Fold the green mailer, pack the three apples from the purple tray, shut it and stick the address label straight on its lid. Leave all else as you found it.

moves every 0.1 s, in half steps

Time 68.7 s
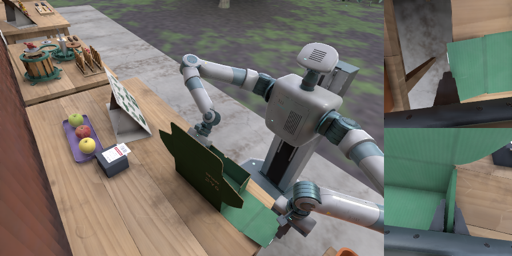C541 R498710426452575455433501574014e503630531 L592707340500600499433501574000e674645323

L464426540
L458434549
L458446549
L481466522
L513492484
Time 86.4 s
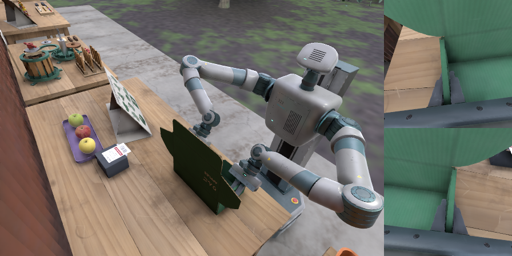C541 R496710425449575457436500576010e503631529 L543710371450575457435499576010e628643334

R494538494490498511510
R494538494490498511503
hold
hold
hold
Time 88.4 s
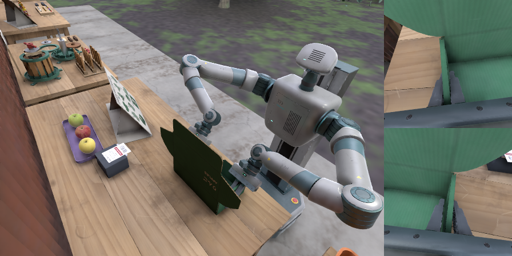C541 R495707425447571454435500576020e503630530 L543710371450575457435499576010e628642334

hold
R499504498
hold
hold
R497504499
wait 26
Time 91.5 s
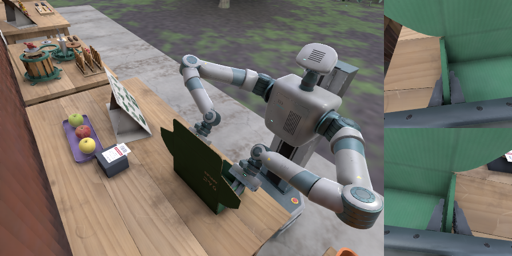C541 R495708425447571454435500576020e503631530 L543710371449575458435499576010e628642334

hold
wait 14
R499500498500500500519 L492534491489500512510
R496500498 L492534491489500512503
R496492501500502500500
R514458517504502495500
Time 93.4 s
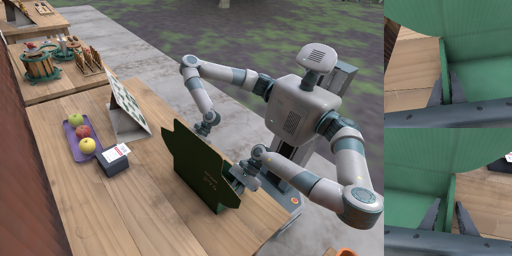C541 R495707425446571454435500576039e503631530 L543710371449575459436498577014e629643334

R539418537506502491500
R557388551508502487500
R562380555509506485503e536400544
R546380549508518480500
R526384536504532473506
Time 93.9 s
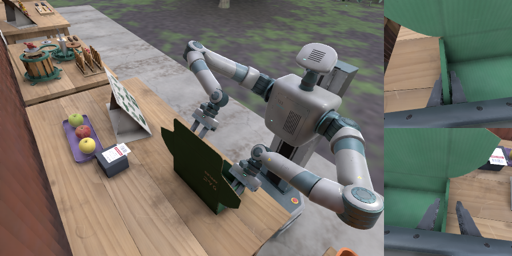C541 R504685435451578461440503580045e508615538 L543710371449575459436498577014e629643334

R502390521498550468500 L495530489
R483394507493566464503 L495526489e484520505
R469396501489576462500
R467396498488580460504
R466398496488580460500e526454459
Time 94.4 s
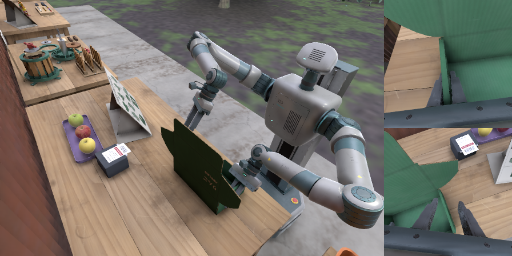C541 R500663436459588478487518597052e514602535 L543710371449575459436498577014e629641334

R465398494488580460503e528456455
R465398494488580460500
R466398491489580462500
R460402483489578464500
R454408473490574466500
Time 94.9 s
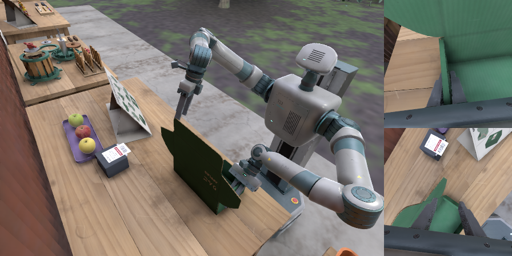C541 R493642434476597490546520586055e519594525 L543710371449575459436498577014e629642334

R448420460490564471500
R443434449491554475503
R459460434493540483500
R491490420495528489500
R525518407498516494500
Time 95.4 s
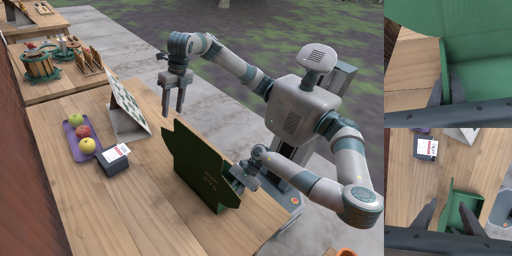C541 R486632422489599491574514565058e523593504 L543710371449575458436498577014e629642334

R551536402
R565548398e523510425
R572552398
R559542418
R536526450
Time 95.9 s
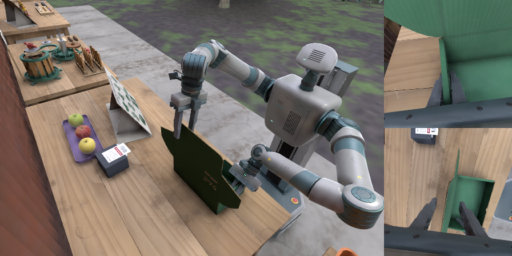C541 R499640403490599492576513564058e528595488 L543710371449575458436498577014e629642334

hold
hold
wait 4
R498500501
hold
hold
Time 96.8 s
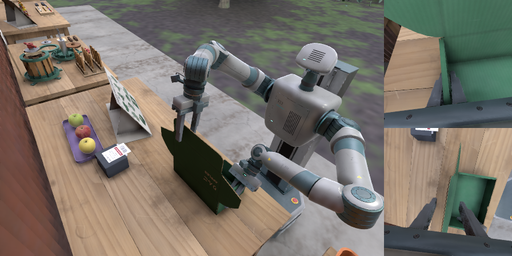C541 R500641401490599491576514564058e529595486 L543710371449575458436498577014e629642334

R504500502498500504460
R509500506496500508460
R510500508484500520461
R506502506475500531500
R491504494470500534500
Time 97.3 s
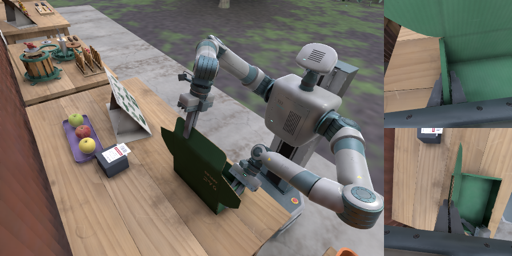C541 R501641402478596483574528562002e527592495 L543710371449575458436498577014e629642334

R473506477473500532500
R453514461475500531500
R440522453473500532500
R440530453465500542500
R447538459457500552500
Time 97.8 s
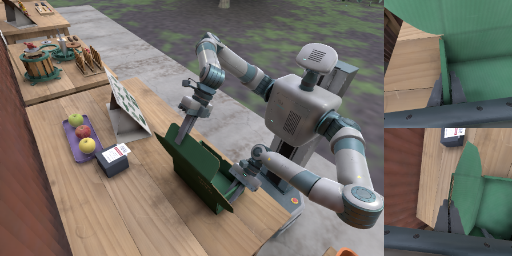C541 R492644395456582464564557552002e524592503 L543710371449575458436498576014e629642334

R455542465455500556500e491498537
R462546472457500555500e493502522
R465550475459500551500e484522501
R465554475461500550500
R465560473465498545500
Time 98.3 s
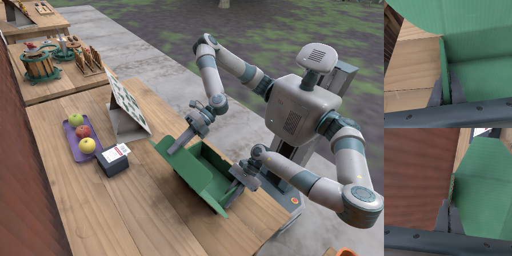C541 R485653388431544443534590528002e521595507 L543710371449575458435499576014e628642334

R461568470471498536500
R460574469479498526500
R460582469487498516500e468590461
R470568476496500505500 L495528489488498510500
R494514499512500485500
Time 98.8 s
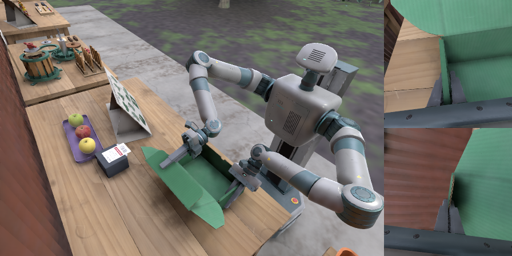C541 R478666382426525438519597516002e513613500 L543710371449575458435499576014e628641334

R523454523525500469500e530422528
R546414541534500456500e538400551
R556406549537500454510e537410550
R554422546535500455508
R546442537531500460540
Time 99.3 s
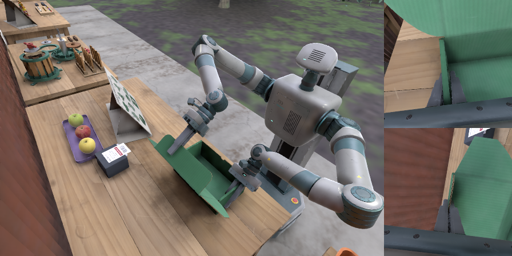C541 R487651390438559449545581538002e520597507 L543710371449575458436498576013e628642334

R531464525520498472540
R522474519512500485540
R531462525504500495535
R546444537
R560428547e528452546
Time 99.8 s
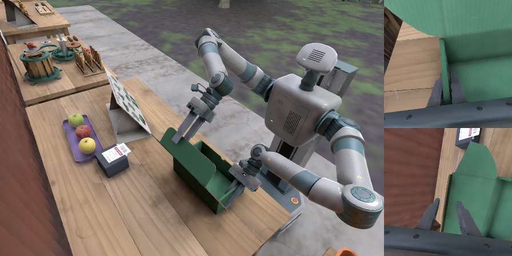C541 R494642396444568453552573544044e523590511 L543710371449575458436498576013e628642334

R555432548e528456546
R538452532e521470532
R520478516e510486515
hold
hold
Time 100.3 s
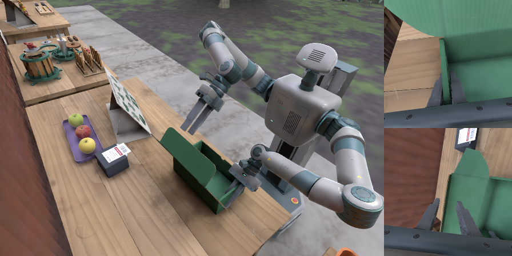C541 R500635402444568453552573544044e527584517 L543710371449575458436498576013e628642334

hold
hold
R490506550505504489528 L490500485488498510527
R480514597511508481540 L489472483489500509500
R470524632516512473540 L508434497492500505500e510460501
R467534639518512469522e478524591 L537398524499500498500e518430502
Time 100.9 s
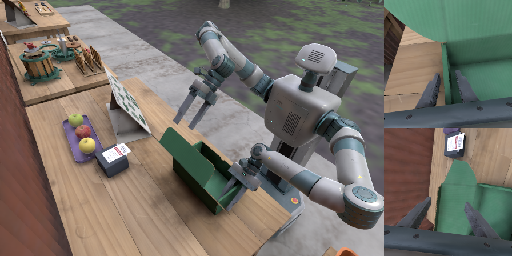C541 R496638416449576460561565545099e525585526 L542705370448574457436499577040e629640334

R466550630518512469500e476532576 L566374545506500491500e526408507
R460570617518512469500e470544560 L573370550508502487500e532406508
R450592602520514468500e464554543 L564380539504514481500e542412506
R442606593520514468500e460560531 L553390525498530475500e550422503
R441612589520514468500e462562525 L537402509490548471500e559436499
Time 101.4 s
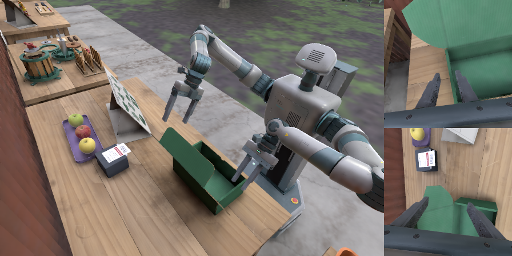C541 R486654438465590475578543546100e519594539 L554681378453580463444505582040e636621335

R444610589518514469500e462566522 L528408496482562469503
R446608593518514469500e467564522 L519414485476572468500
R445604596518514469500 L517414482475578466500
R445604598518512469500 L515416478475580466500
R446604600518512469500 L515418478475580466500
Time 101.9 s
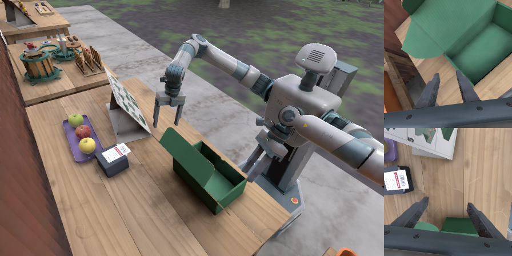C541 R474676457485598490589518542100e512607545 L558663375457586474495527596043e649612335

R447602602519512471500 L515418478474580467500
R451596597517512472500 L516418477474580467503
R467568570513510480500 L516418477474580467500
Re492518491 L517418475474580467500
R496510512 L517418475474580467500
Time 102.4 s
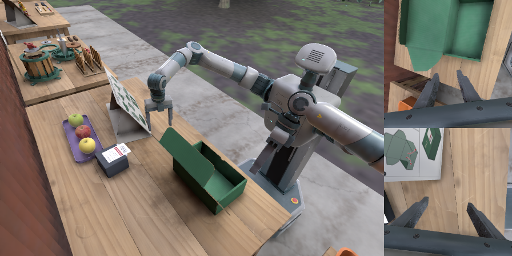C541 R466691472501600499593500537100e508618546 L561646370466592481554536576046e652607336

L518422476475576469500e489470519
L513444484481556479500
hold
L503490498495512496500
hold
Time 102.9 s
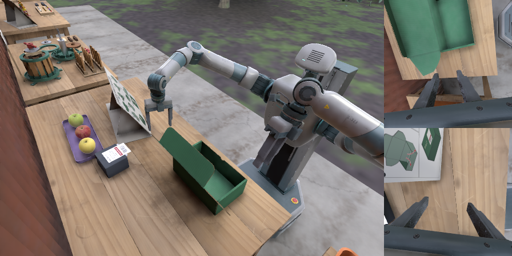C541 R466691472500600500593500537100e508617546 L563637367471594481578534552046e651603339

hold
L503498501
hold
hold
R504496499 L506498501
R506496501 L507498500
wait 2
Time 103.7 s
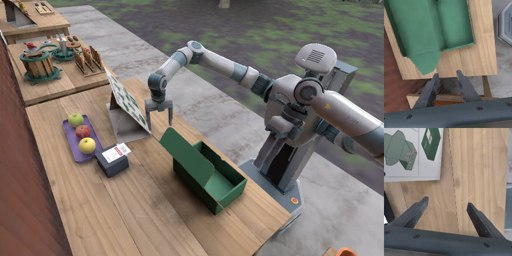C541 R466691472500600500593500537100e508617546 L563637367471594481578535552046e651603339

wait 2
R503494501 L503494501
R503486501e497490492 L503488501e496490501
R502476499e497480492 L503476501e496478501
R502464499e497466492 L503464501e494466499
R503454501e497458492 L503454501e494456499
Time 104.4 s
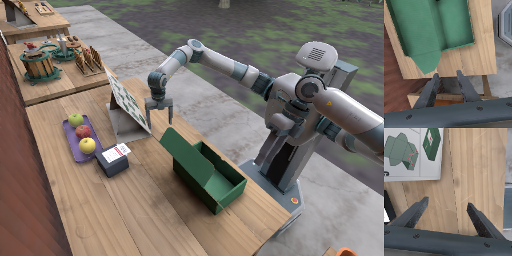C541 R466688472500600500593500537100e508614546 L563634367471594481578535552046e651600339

R503442501e498450494 L503444501e496448501
R501434502e498444494 L503434501e495442503
R501430502e500442493 L503432501e495440503
R503434501e500444493 L501436502e494444502
R503440501e498446494 L501442502e494446502
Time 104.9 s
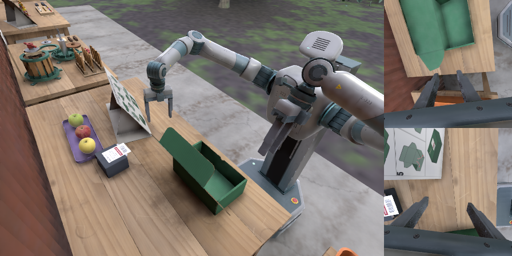C541 R466675472500600500593500537100e509602546 L563622367471594481578535552046e651588339

R503442501e497448492 L503444501e494448502
R501446502e497450492 L503446501e496450501
R503448501e497452492 L503448501e496452501
R503448501e497452492 L503448501e496452501
R503448501e497452492 L503448501e494452499
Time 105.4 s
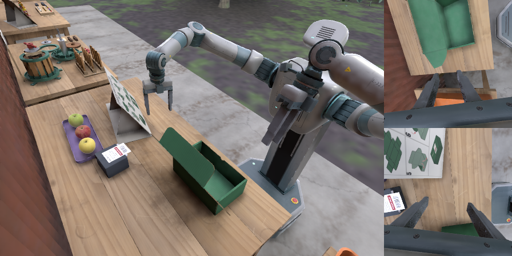C541 R466665472500600500593500537100e509592546 L563611367471594481578534552046e651578339

R503448501e497452492 L503448501e494450499
R503446501e497450492 L503446501e494448499
R503446501e497450492 L503446501e496448501
R501446502e497450492 L503446501e496450501
R501448502e497452492 L503448501e496452501
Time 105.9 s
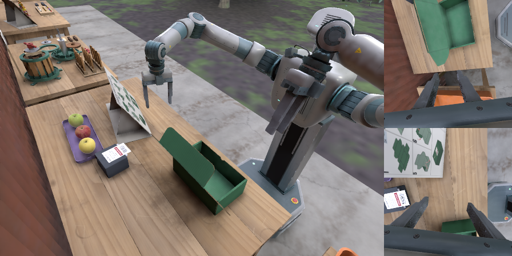C541 R466654472500600500593500537100e509581546 L563600367471594481578534552046e651567339

R503444501e497452492 L503446501e496450501
R503446501e497452492 L503448501e496450501
R503446501e497450492 L503446501e496450501
R503446501e497450492 L503446501e494450499
R503444501e497448492 L503444501e494448499
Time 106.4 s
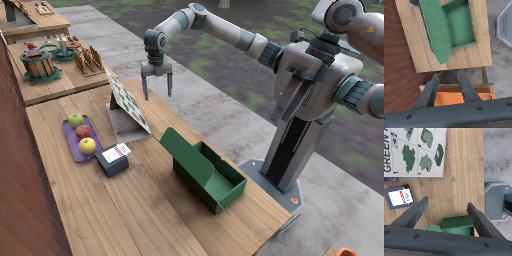C541 R466643472500600500593500537100e509570546 L563589367471594481578535552046e651556339

R503442501e497446492 L503444501e494446499
R503442501e497446492 L503444501e496446501
R503444501e497448492 L503444501e496446501
R503444501e497448492 L503444501e496448501
R503446501e497450492 L503446501e494450499
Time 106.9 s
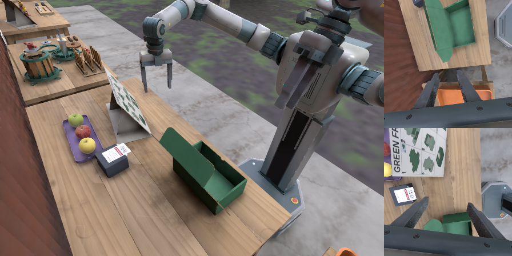C541 R466632472500600500593500537100e509559546 L563578367471594481578535552046e651545339

R503454501e496452493 L503454501e496452498
R503464501e496462493 L503466501e496462498
R503478501e497476492 L503478501e496476498
hold
hold
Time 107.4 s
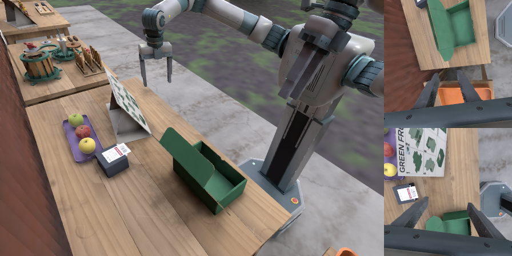C541 R466625472500600500593500537100e508551546 L563572367471594481578535552046e651537339

hold
hold
B502496502
B507489506
B513480511
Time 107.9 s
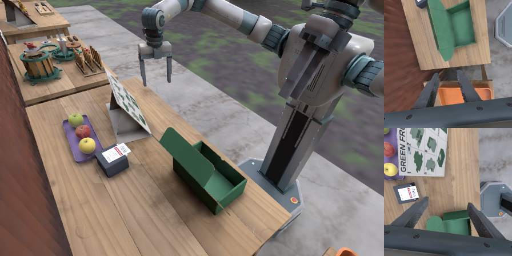C541 R466625471500600500593500538100e506551546 L563571367471594481578535553046e650537339

B519471515
B524463519
B529456522
B533451526
R502496503 B535447528
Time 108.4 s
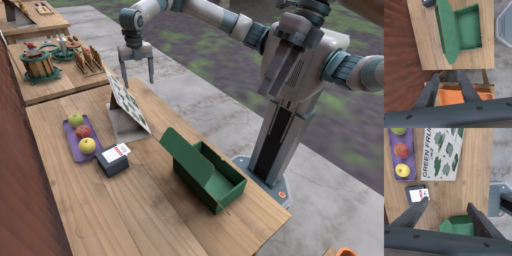C541 R444625466500600500590500544100e480551544 L549572370473594479574535558046e639537348

B537445530
B539443530
B539443531
B538443530
B537445529
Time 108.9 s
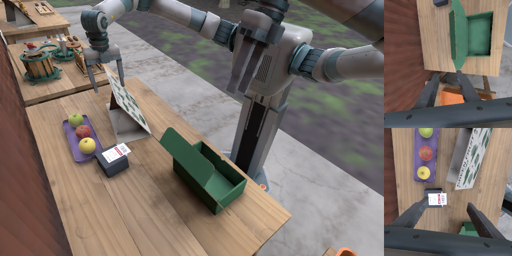C541 R414626456500600500584500554100e441551537 L529572371475594476567535566046e621537360

B534449527
B531455525
B526460521
B522467517
B516475513
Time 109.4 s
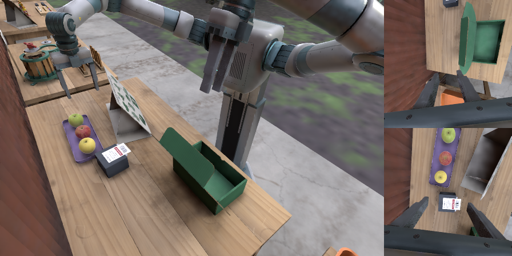C541 R392626445501600500579500561100e412551529 L513572371477594474561534571046e607537368

B511484509
B505492505
hold
hold
hold
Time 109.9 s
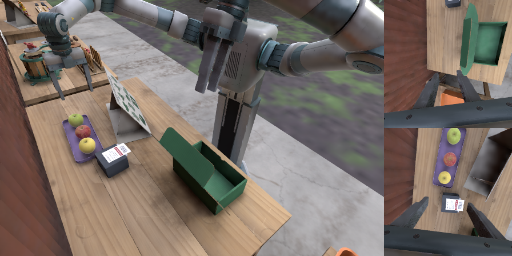C541 R388625443500600500578500562100e407551527 L512571371478594474559535573046e604537369

hold
hold
R473534532
R451564563
R432592590
